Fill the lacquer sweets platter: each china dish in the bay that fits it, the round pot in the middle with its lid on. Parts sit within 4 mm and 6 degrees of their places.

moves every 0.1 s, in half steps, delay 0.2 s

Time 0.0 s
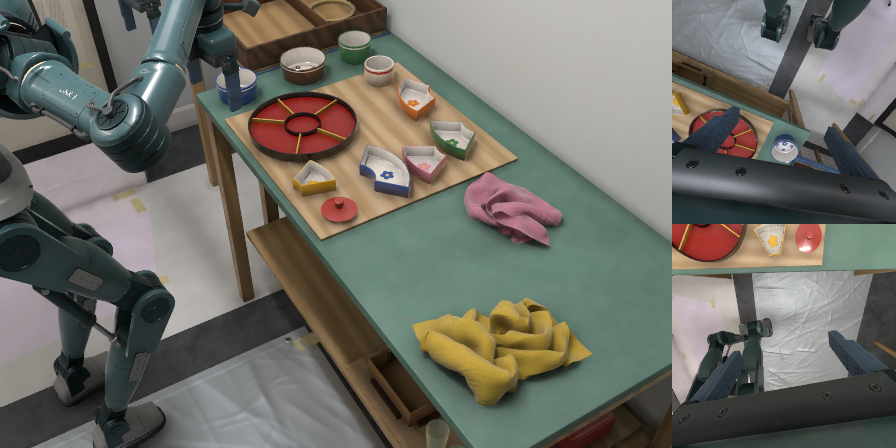C542 R437670516499600500566500425110e422639447 L390679588501600501433500575110e341630643

hold
B501499498
B503495492
B506489485
B509484477
B512480470
B514475463
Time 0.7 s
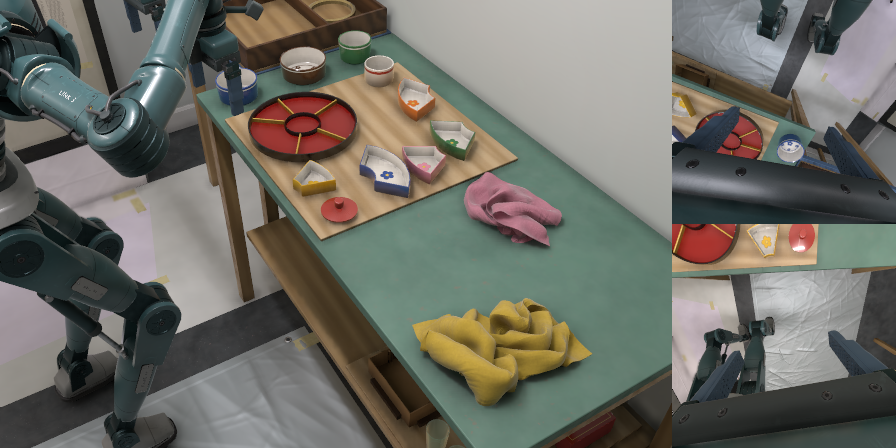C542 R442670508499600500562500422110e423639441 L399679582501600501437500578110e350630641

B516471458
B517468453
B519465449
B520463446
B520462445
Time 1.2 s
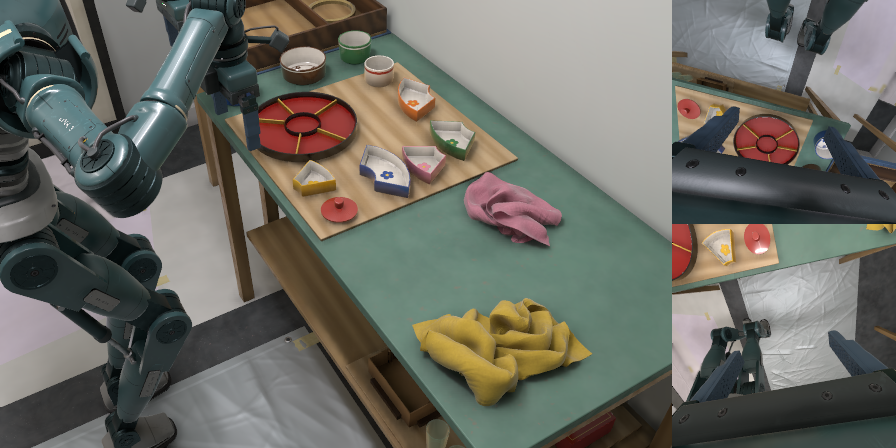C542 R453670480499600500548500412110e423640419 L423679560501600500452500588110e383630627

B520462444
B520462445
B520464447
B519465449
B517468453
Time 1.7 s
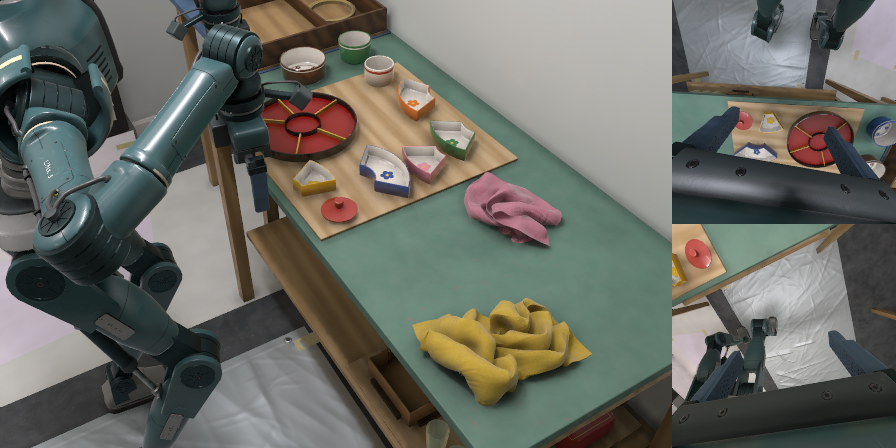C542 R459670448499600500531500405110e418640391 L445679532501600500469500595110e422630603

B515471458
B514475463
B512480470
B509485477
B506490484
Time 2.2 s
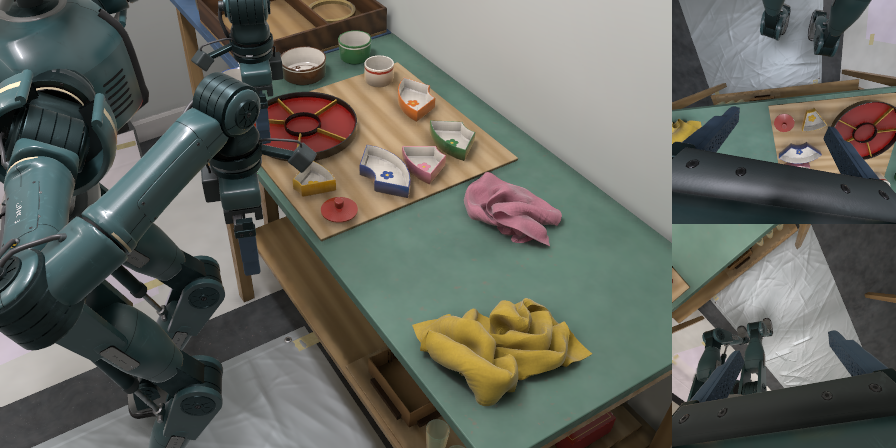C542 R460670421499600500516501401110e411640371 L459679507501600501484500599110e447630580

B503495492
hold
hold
hold
hold
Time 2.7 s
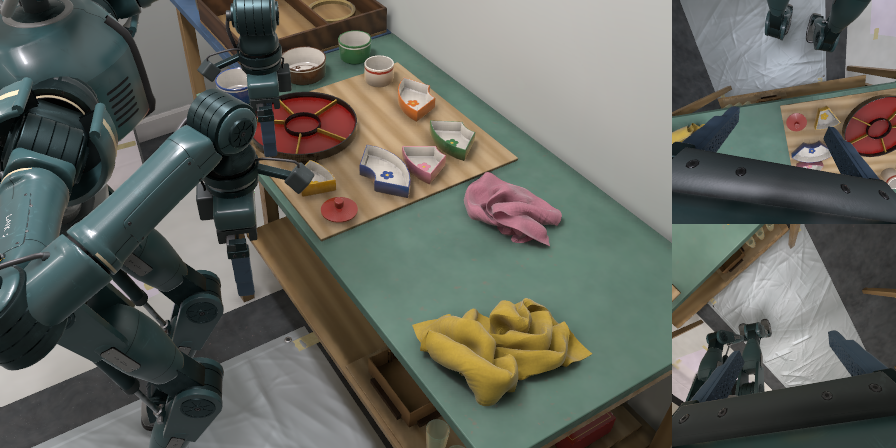C542 R460670416499600500513500401110e409639368 L461679502501600500486500599110e451630576

L500502500500498500480
L501506506500492500500
L505514513500482500500
L508528525500466500500
L512540534500450500500
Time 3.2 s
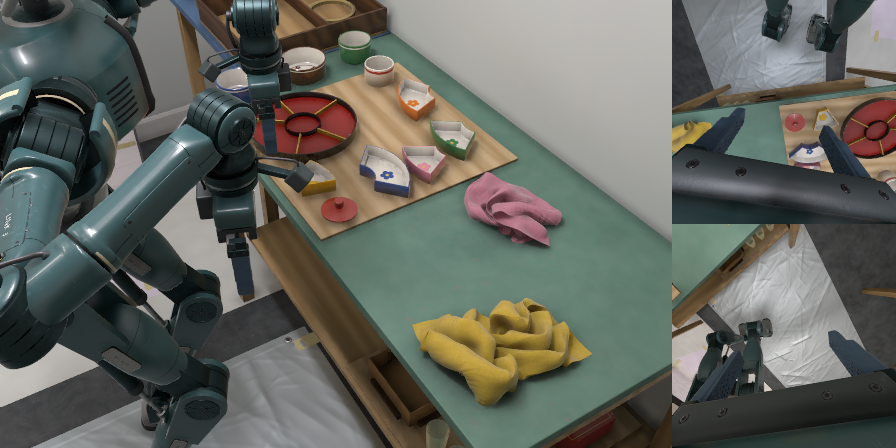C542 R460670416499600500513500401110e409639368 L462681504501600500477500597090e451630577

L515550544500434500500
L516556550500426500500
L519560551500424500500
L519560551500422500500
L517560552500422500500
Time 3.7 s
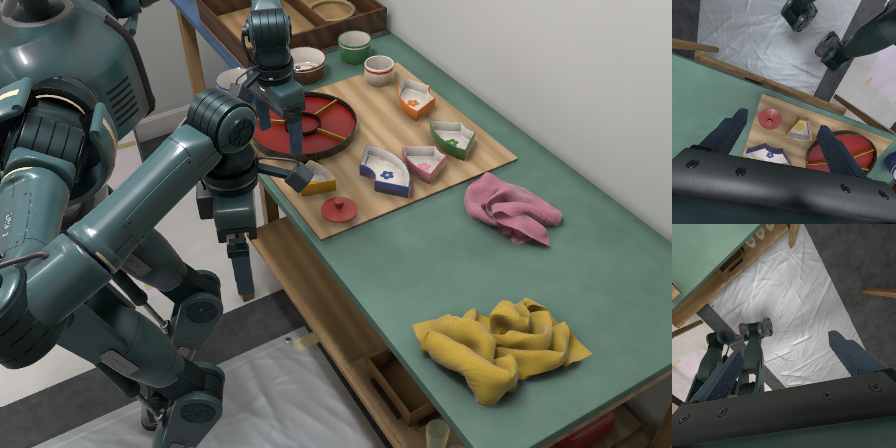C542 R460670416499600500513500401110e409639368 L466694515501600500428500570090e448637587

L517560552500422500500
L519560551500424500500
L519558553500424500500
L517558552500422500500e479522534
L517558552500424500500
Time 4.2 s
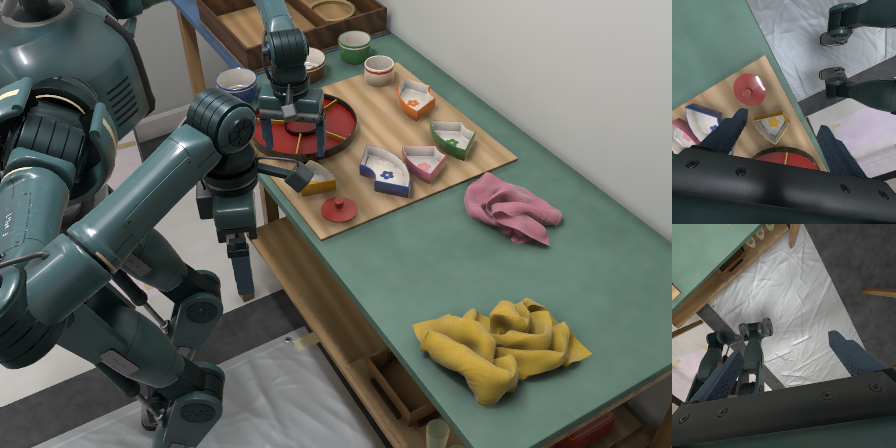C542 R460670416499600500513500401110e409639368 L471710529500600500400500505090e443645598

L518558549500428500500
L517558543500434500500
L512554532500448500500
L508546523500466500500
L503532512500482500500
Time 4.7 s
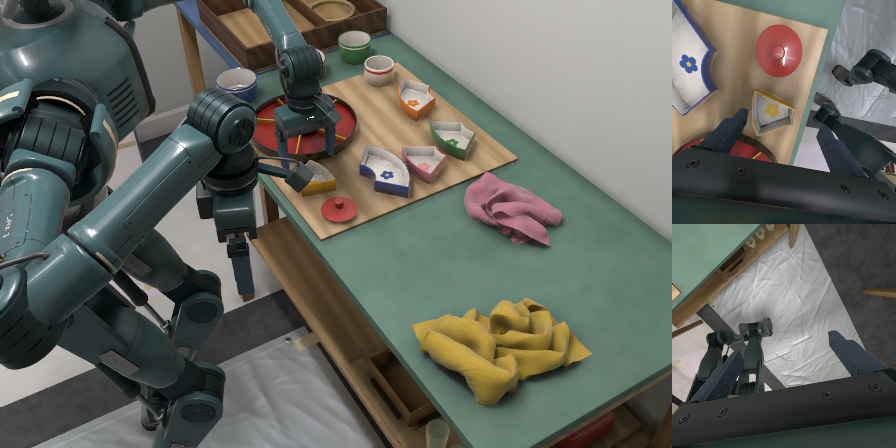C542 R460670416499600500513500401110e409640368 L475726541500600500416500445090e439652604

L501520504
hold
L500502500
hold
hold
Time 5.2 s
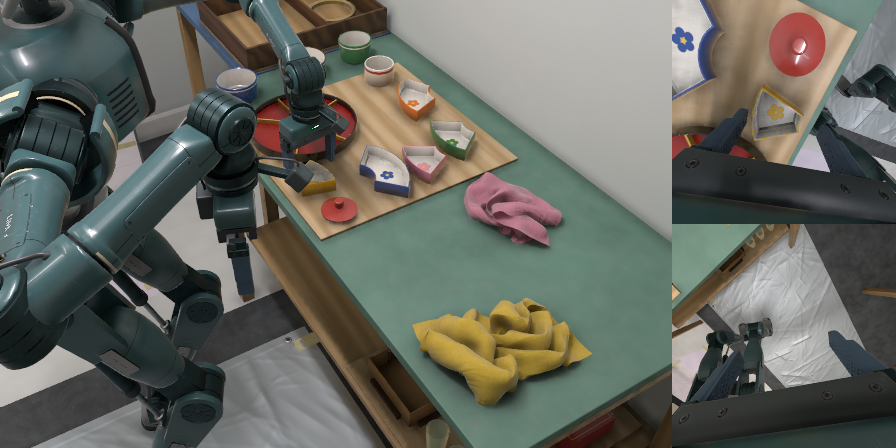C542 R460670416499600500513500401110e409640368 L475731543500600500421500439090e438655604

L501500504
L500500508500498500500
L501504512
L499510515500498500500
L499524515
L498536511
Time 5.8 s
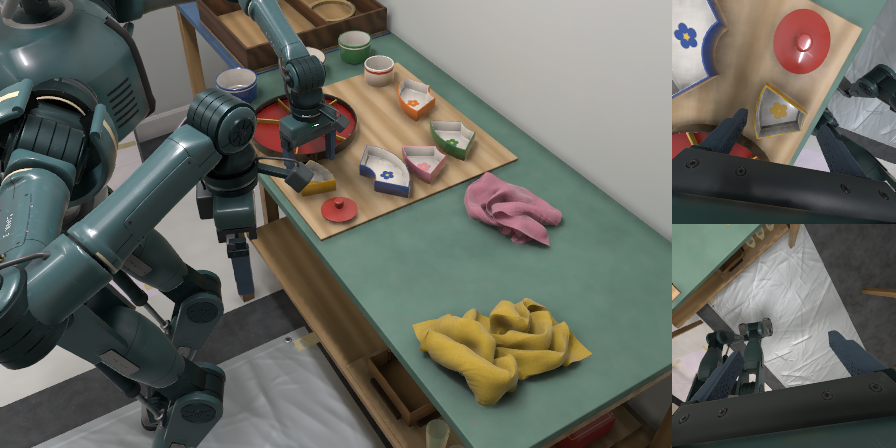C542 R460670416499600500513500401110e409640368 L475732545500600500422500438090e437655606

L499544506
L500542502
L500530500
L500514498
hold
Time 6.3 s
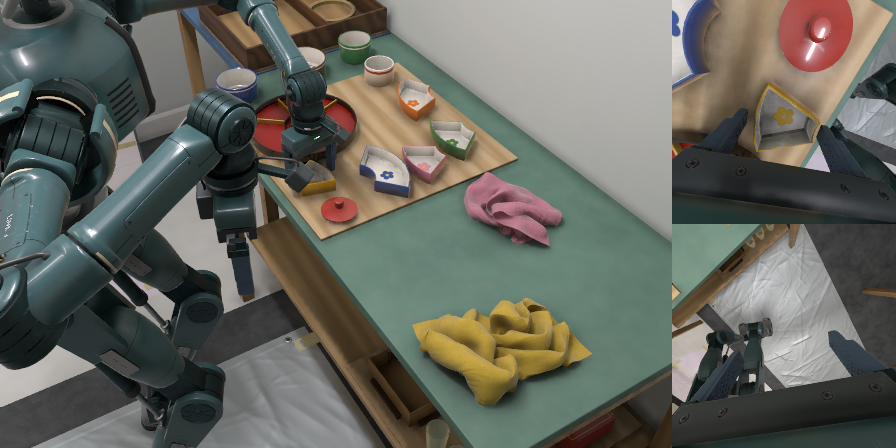C542 R460670416499600500513500401110e409640368 L475742547500600500422500437090e437660605

L500502500500498500500
L500500500500498500471
hold
hold
hold
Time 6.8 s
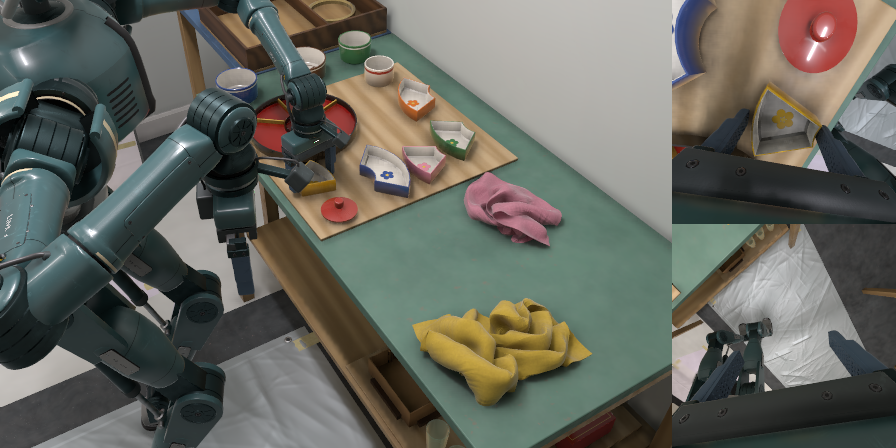C542 R460670416499600500513500401110e409640368 L475742547500600500422500437076e437660605

hold
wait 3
L500484500
L500464502
L499446506500496500500
L495438514500488500500
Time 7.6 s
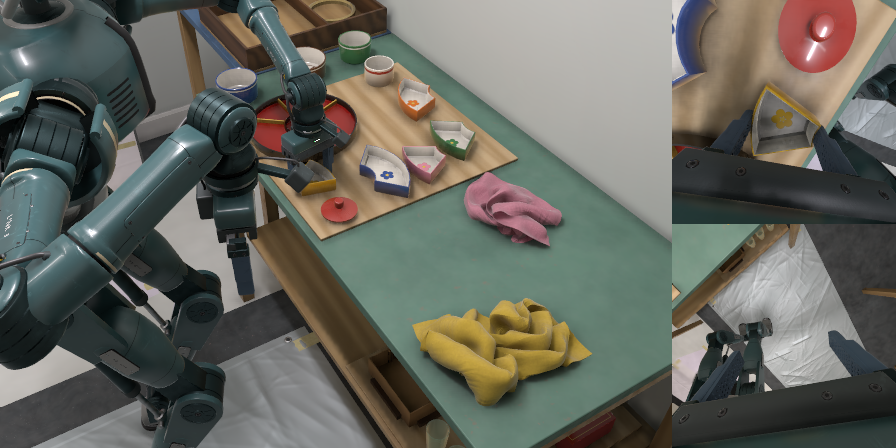C542 R460670416499600500513500401110e409640368 L475740547500600500423500437075e436659606

L487446532500472502500e478466530
L482464552500458502500
L476482570500442500500
L470494581500432500500
L469500586502428501500
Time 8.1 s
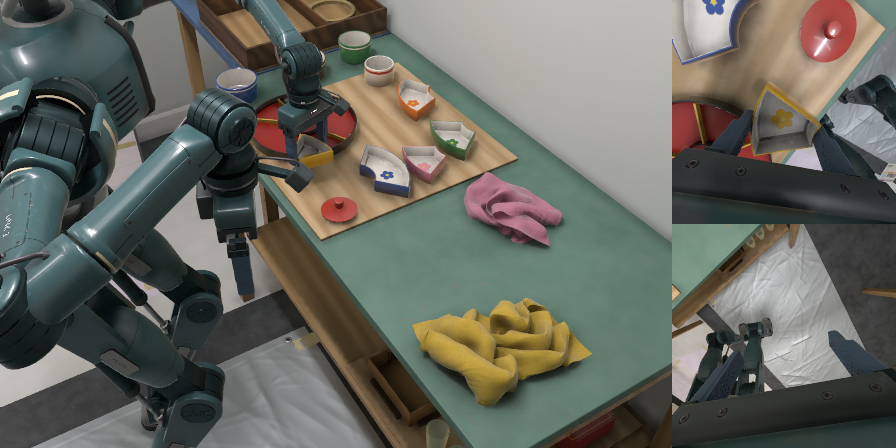C542 R460670416499600500513500401110e409640368 L471727557500600500446500416075e428652615

L469502586502428501500
L467500586500428500500
L467498586500428500500
L469500586500428500500
L469500586502426501500
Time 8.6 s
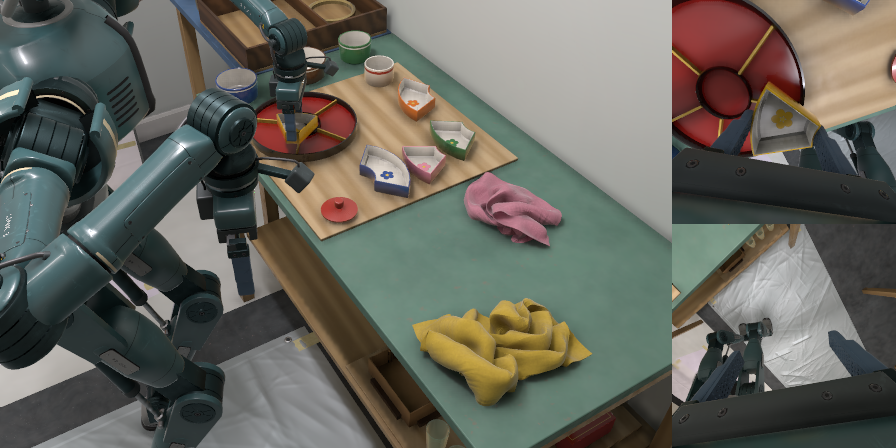C542 R460670416499600500513500401110e409640368 L463727578500600500504500400075e408651628

L469500586502428501500
L469502586500430500500
L471502577500436500500
L477502565500444500500
L484502545502460500500
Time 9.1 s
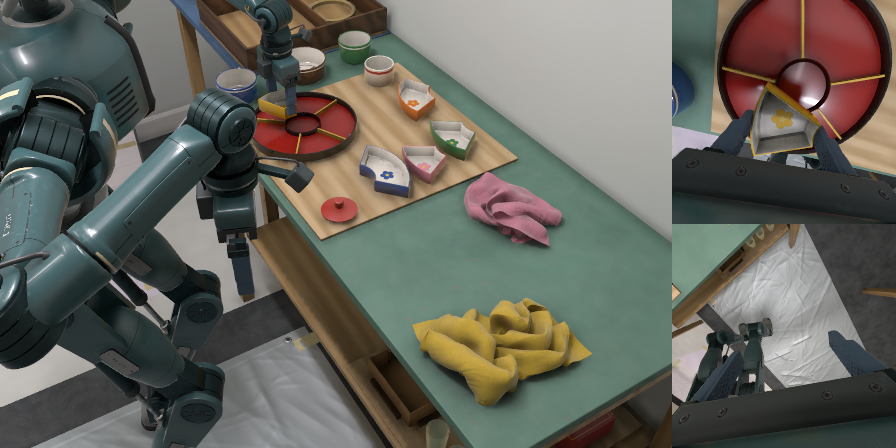C542 R460670416499600500513500401110e409640368 L454727603500600500569500428075e390650634

L491502529502476501500
L495502514500490502500
hold
hold
hold
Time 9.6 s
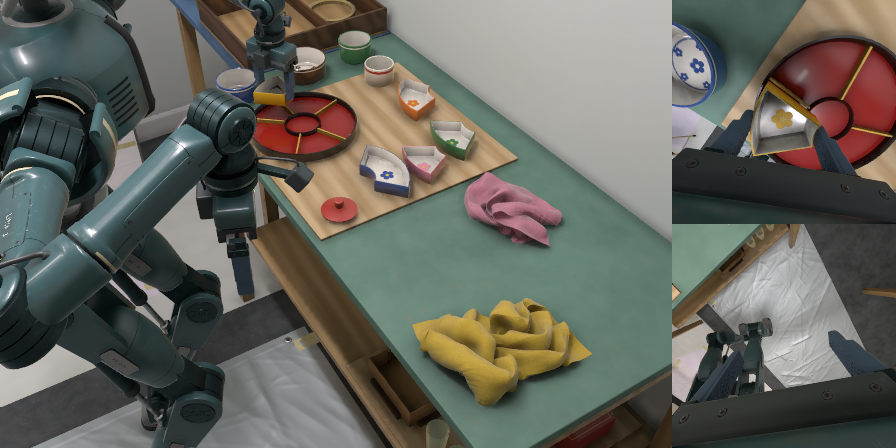C542 R460670416499600500513500401110e409640368 L451728610500600500583500444075e385649634

L497504497
L497510495500500498500
L495520495
L495530497
L498534499e510500500
L500534498
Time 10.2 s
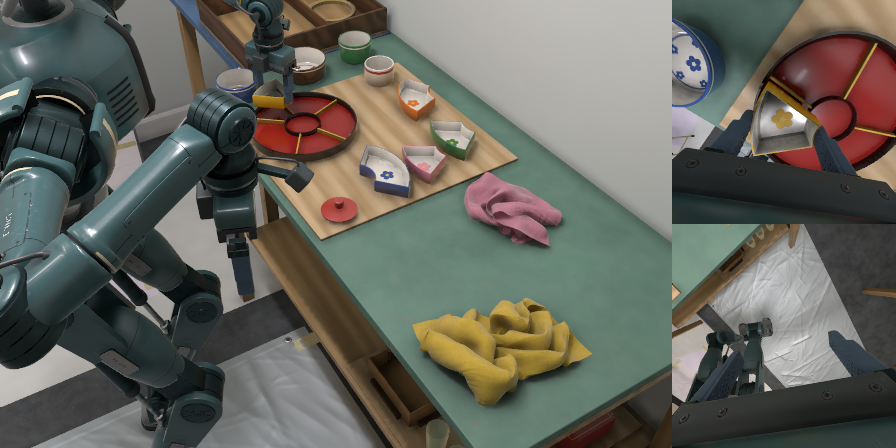C542 R460670416499600500513500401110e409639368 L451731609500600500583500444075e385650634

L502526500
L498520500
L500510500
L500506500
hold
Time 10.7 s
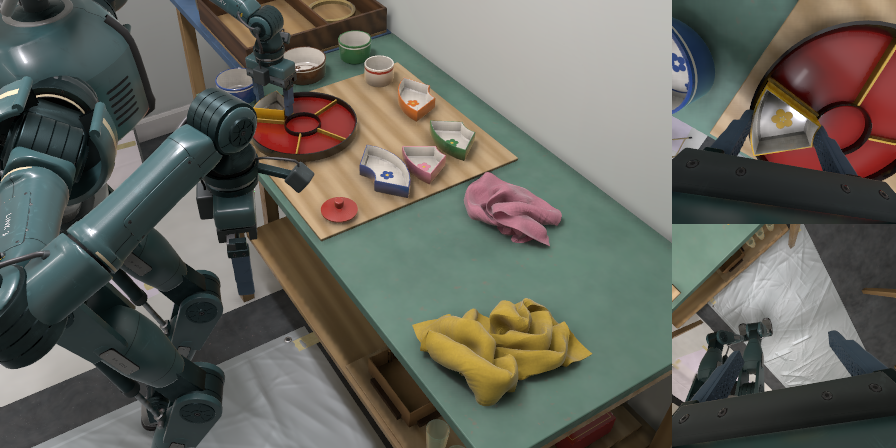C542 R460670416499600500513500401110e409639368 L450738609500600500583500444075e388651634

hold
L500500500
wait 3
L500502500500500500511
L500500500
L500486500
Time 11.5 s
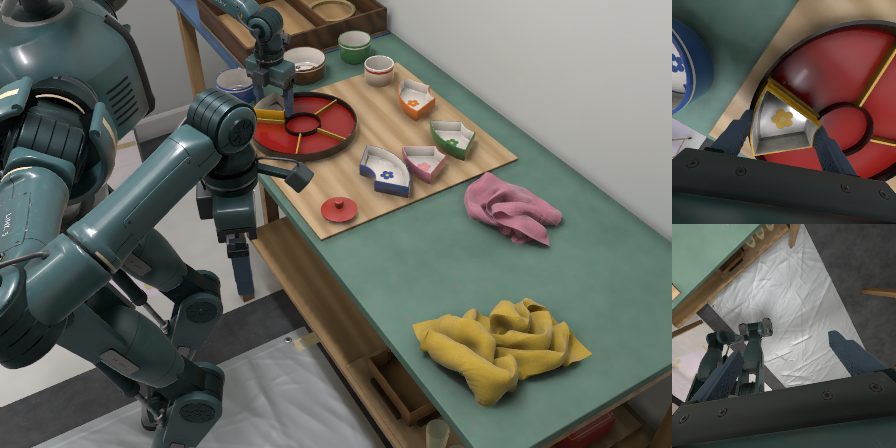C542 R460670416499600500513500401110e409639368 L450739609501600500583499444080e388651634

L502470500
L510464491500494500500
L522466480500486500504
L544480462500472500500
L565494445500460500500
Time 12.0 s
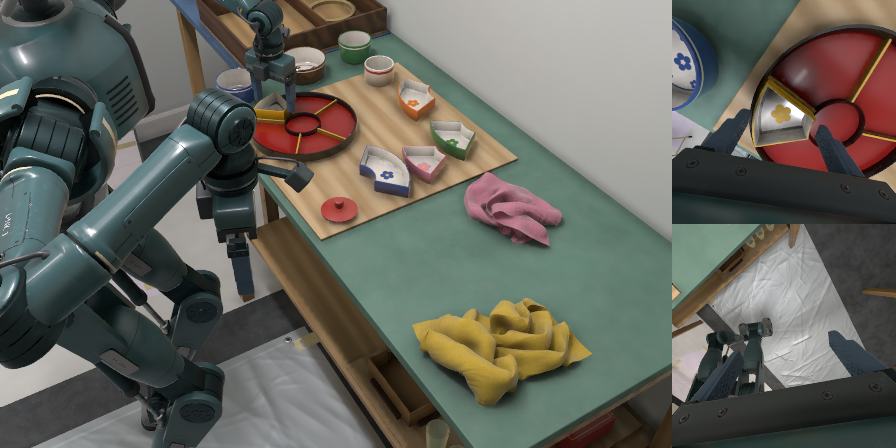C542 R460670416499600500513500401110e409639368 L453732607501600500586499448090e388650634

L582500433500450502500
L591500425500444502500
L596500419500440500500e608514451
L595500417500440500500e605512442
L596500419500440500500e601512432
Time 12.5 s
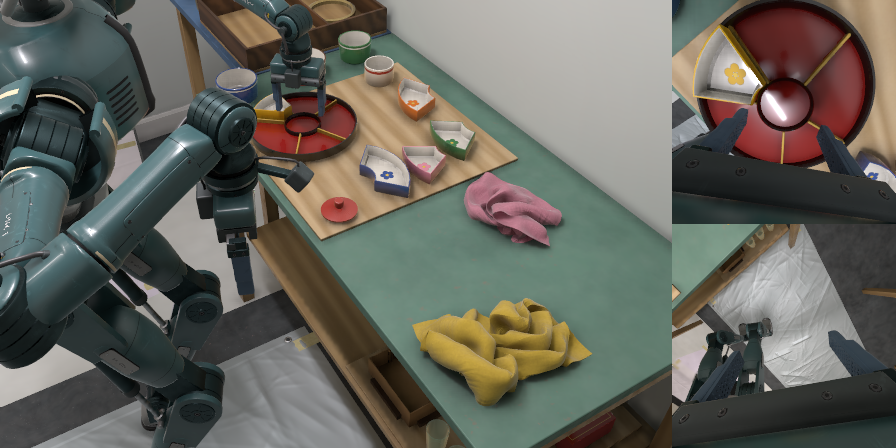C542 R460670416499600500513500401110e409639368 L472731592500600500599500486090e413654625

L596500421500440500500
L596500419500440498500
L594502420500442498500
L585502428500446500500
L574502439500454500500
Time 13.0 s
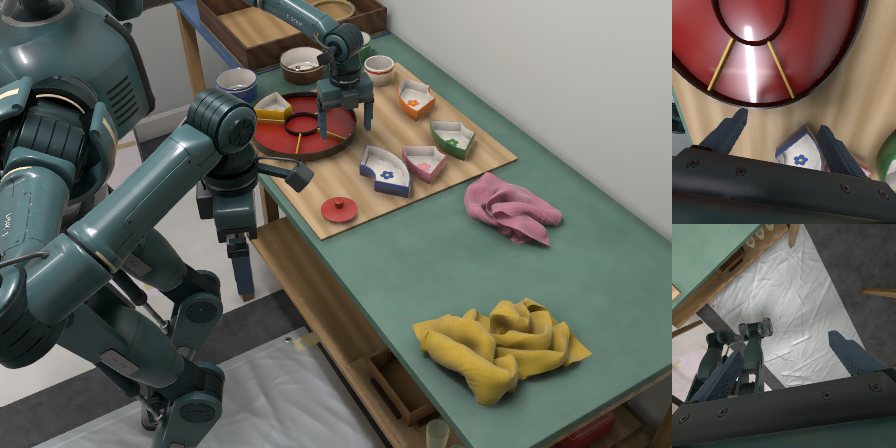C542 R460670416499600500513500401110e409639368 L498731570500600500591500541090e438658604

L551502457500468500500
L531502474500480498500
L514500490
L506500499
L502500500500500500500
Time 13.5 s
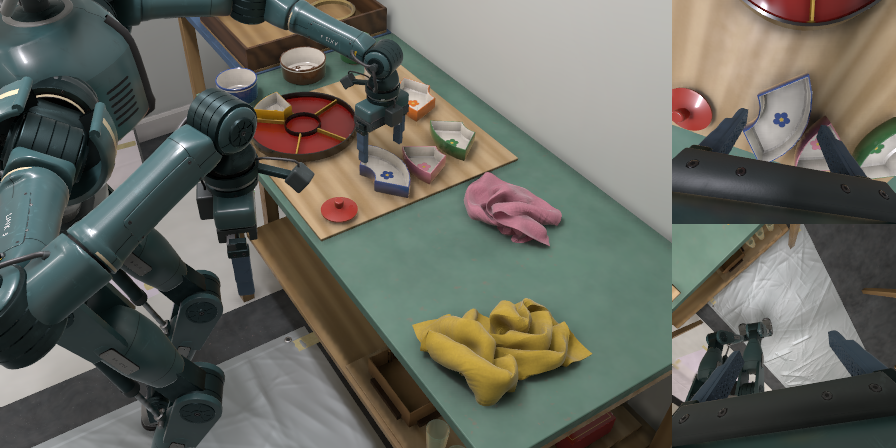C542 R460670416499600500513500401110e409639368 L512732557500600500573500568090e447660588

hold
hold
L498508500500502500496
L498518499500506500500
L498530499
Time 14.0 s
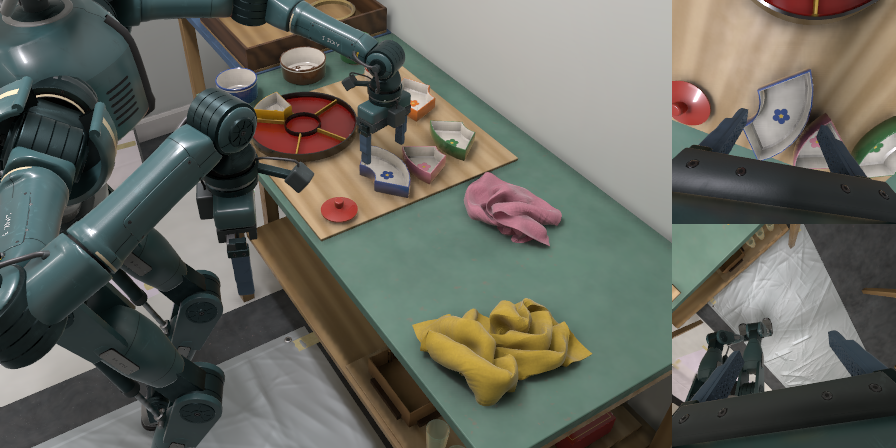C542 R460670416499600500513500401110e409639368 L513732557500600500573500568086e447660588

L498536499502504500500
L498536500
L500530500
L500520500
L500510500
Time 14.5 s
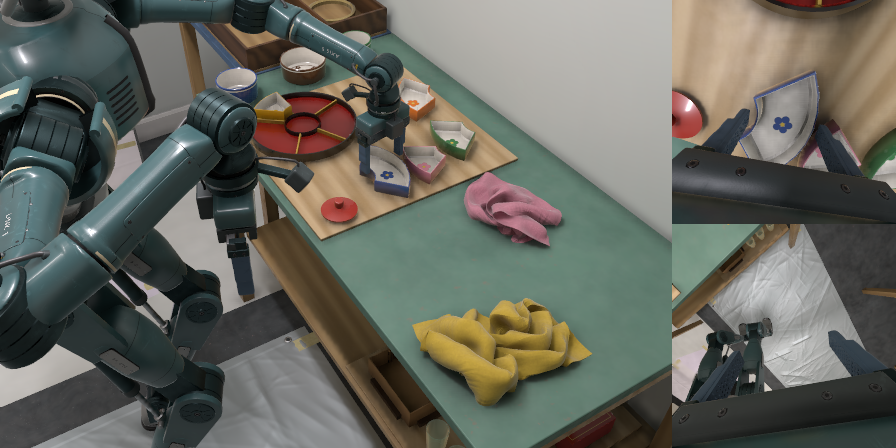C542 R460670416499600500513500401110e409639368 L512740557500600501576500566086e447664585

hold
hold
L500500500500500500475
hold
hold
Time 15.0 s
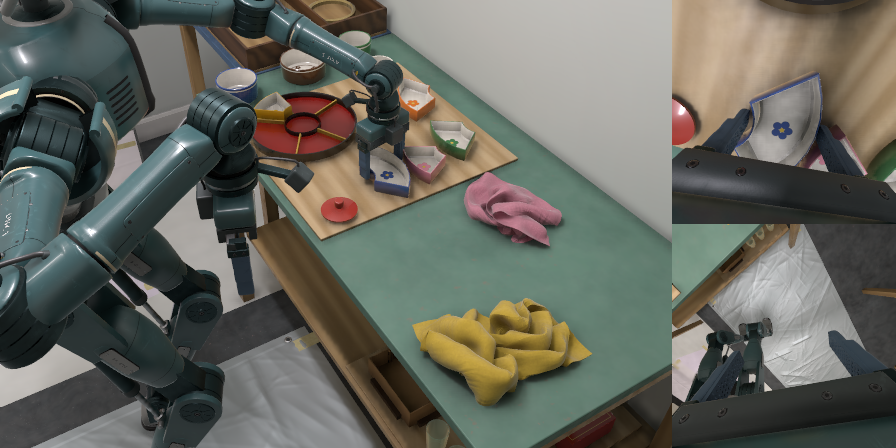C542 R460670416499600500513500401110e409639368 L512742557500600501576500565086e447665585

hold
hold
hold
L500484500
L500464500
L499444502500504500500
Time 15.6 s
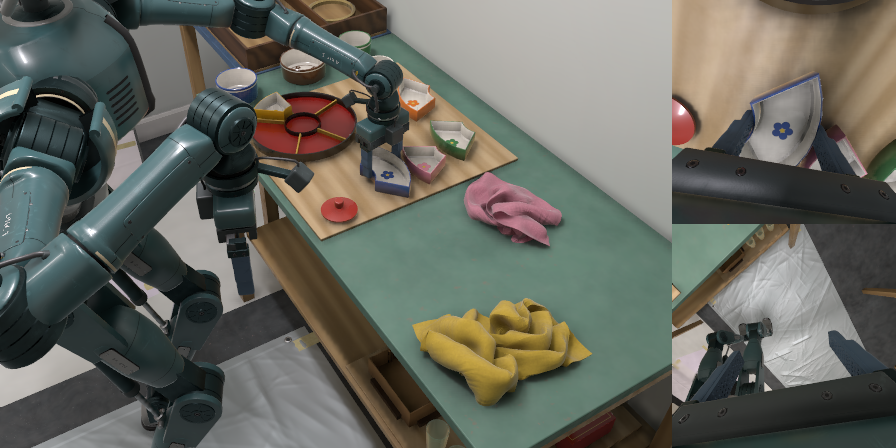C542 R460670416499600500513500401110e409639368 L512741557500600501576500565073e447664585

L494436501500510500500
L483444506500524500500
L474462510500538500500
L463482519498554500500
L456496521498566500500
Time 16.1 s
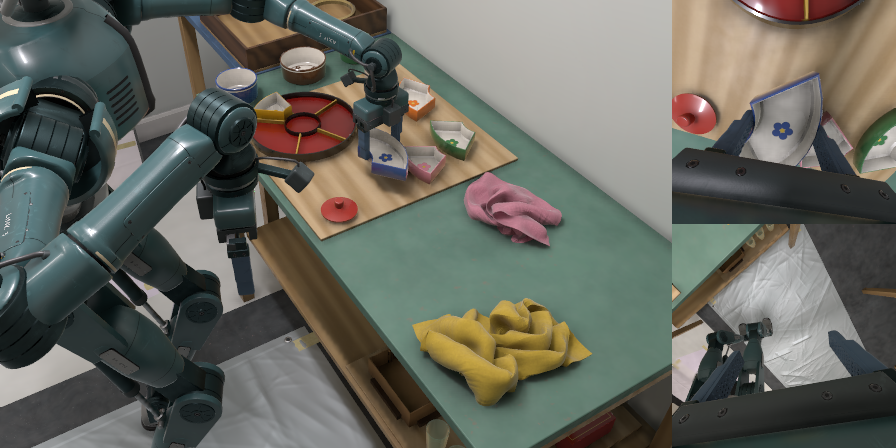C542 R460670416499600500513500401110e409639368 L510728558500600501583499555073e445657593

L452500522500572500500
L449500520500574500500
L450498522500576500500
L450500522500574500500
L450500522500574500500e468486539
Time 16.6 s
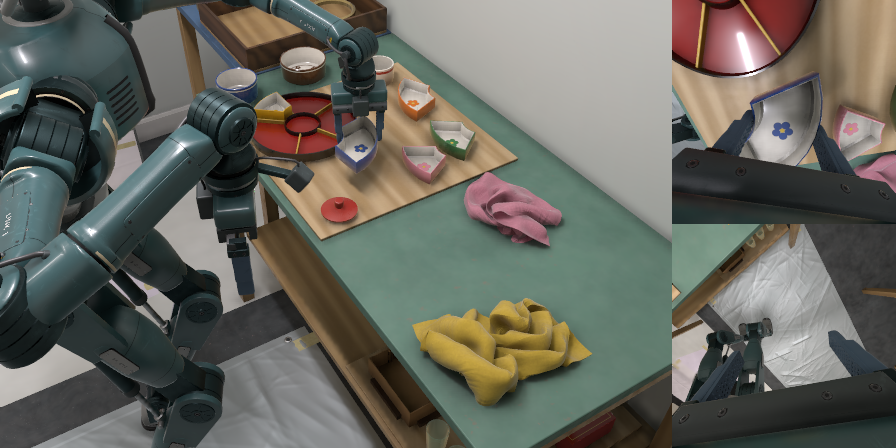C542 R460670416499600500513500401110e409639368 L497727563500600500600500495073e436656606

L450500522498576500500
L450498522498574500500
L450498522500574502500
L450498522500574500500
L450500522500574500500
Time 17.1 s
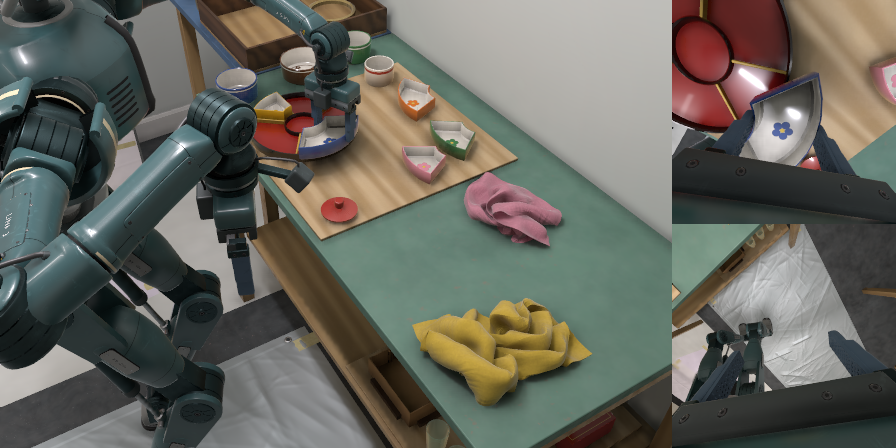C542 R460670416499600500513500401110e409639368 L484727570501600500573500432073e427653616

L450500522500576500500
L450500522500576500500
L450498522500574500500e459486526
L450500522500574500500
L452500522500574500500
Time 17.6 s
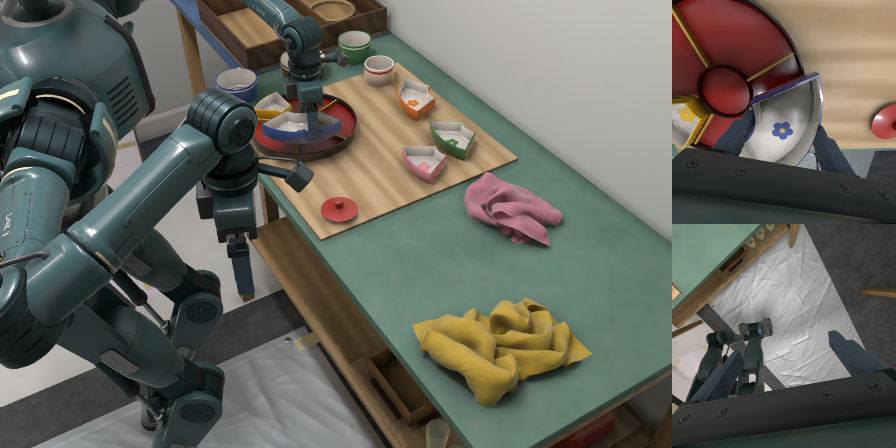C542 R460670416499600500513500401110e409639368 L470727576501600500512500401073e416651624

L449502520500574502500
L455504519500566502500
L461506518500558500500
L472504511498542500500
L483502506498526500500
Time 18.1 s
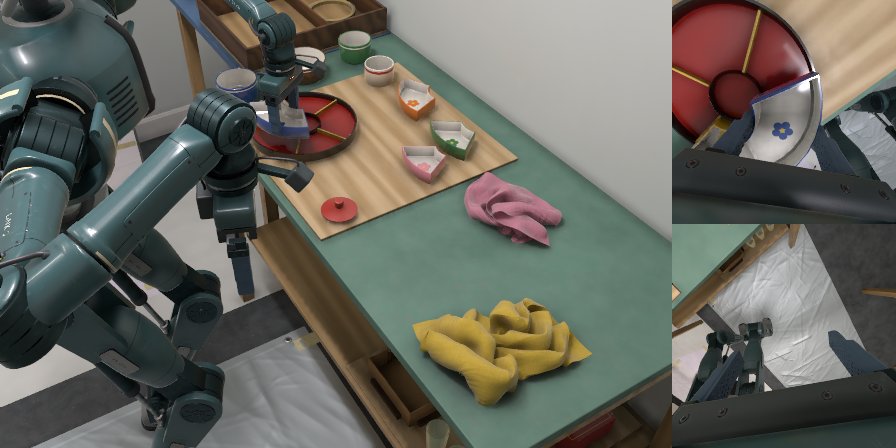C542 R460670416499600500513500401110e409639368 L458728581500600500449500414073e404650630

hold
L498500500
hold
hold
L500504500502500500500
L500510502
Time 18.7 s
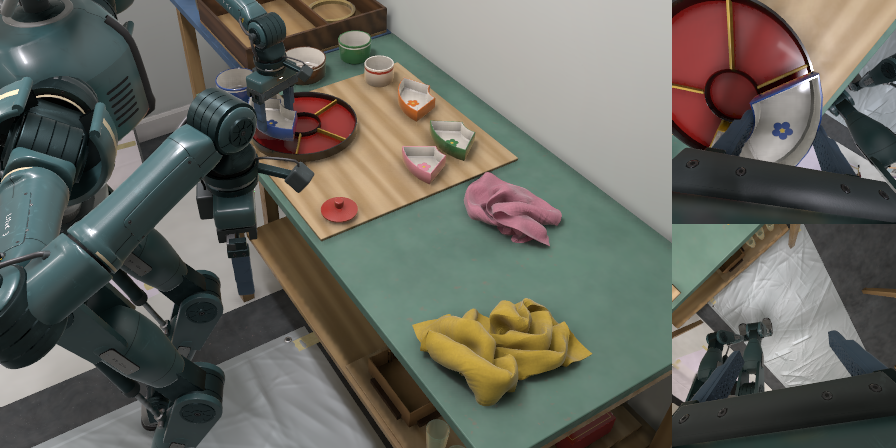C542 R460670416499600500513500401110e409639368 L454728582500600499435500424073e402650630

L500520500502500500500
L502528500502500500500
L502532500
L500532500e509508496
L498526500e509502496
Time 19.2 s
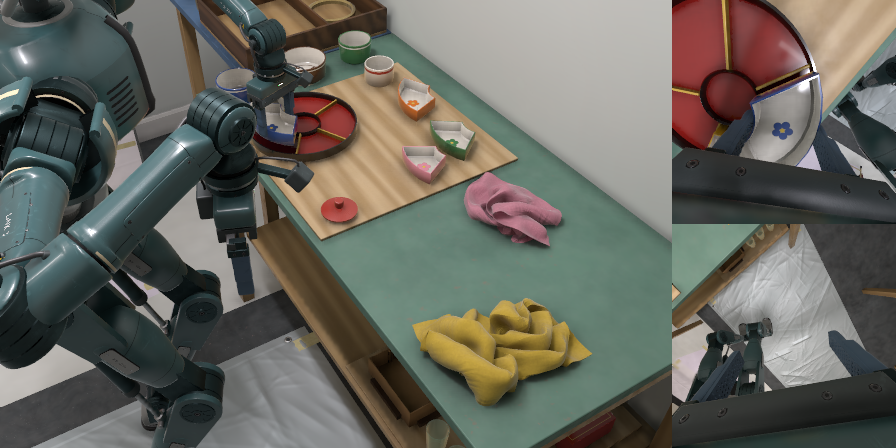C542 R460670416499600500513500401110e409639368 L455734582501600501435501424073e404652630

L500518500
L500510500
L500506500
hold
hold
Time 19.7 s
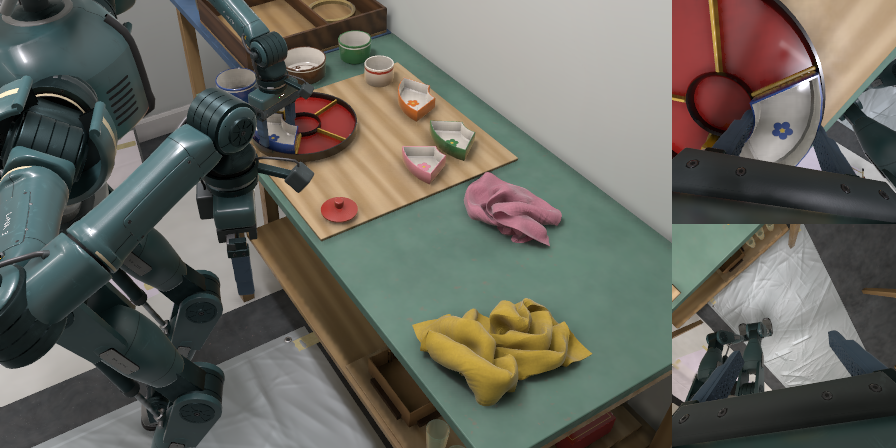C542 R460670416499600500513500401110e409639368 L454739582501600501435501424073e405653629

L500500500
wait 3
L500502500500500500514
hold
L500486500
L500462502
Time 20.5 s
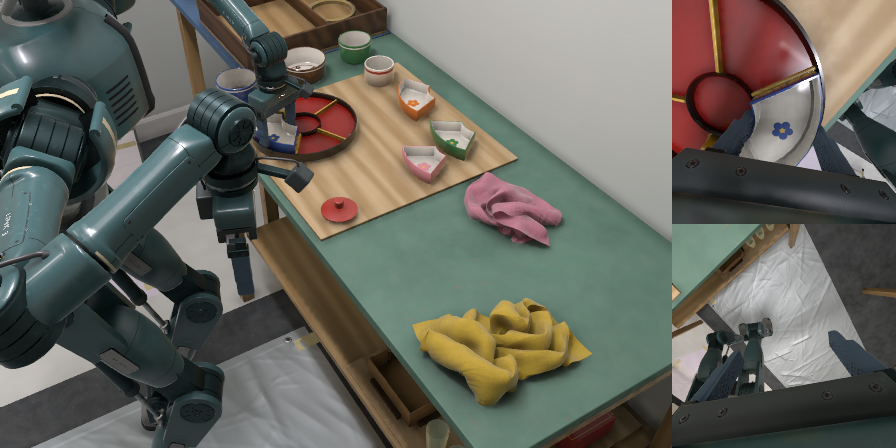C542 R460670416499600500513500401110e409639368 L454739582501600501435501424086e405653629

L500442500
L500432500
L500438500499500502500
L500452500
L500474500
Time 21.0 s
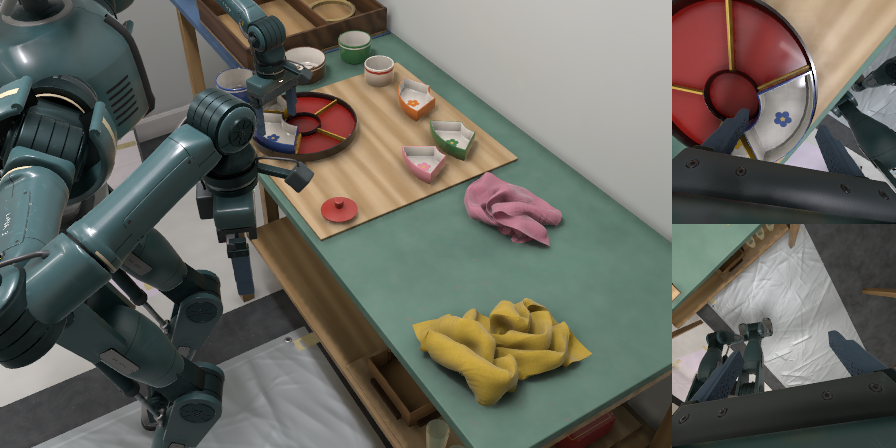C542 R460670416499600500513500401110e409639368 L454725582500600501435501424087e402648631

L500490500
hold
hold
hold
B502500496
